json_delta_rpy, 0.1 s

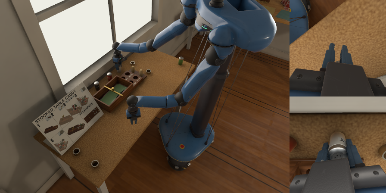R 569 -482 814, 0 0 -100, -58 -82 0, 41. L 538 169 833, 0 0 -100, 100 0 0, 17. Base. Camera 647 1031 2050, -14 -66 -74, -98 20 1

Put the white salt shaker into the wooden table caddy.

{"right": {"position": {"x": -0.4, "y": -1.1, "z": 4.9}, "rotation": {"roll": 0.0, "pitch": 0.0, "yaw": -0.5}, "grip": 0.33}}
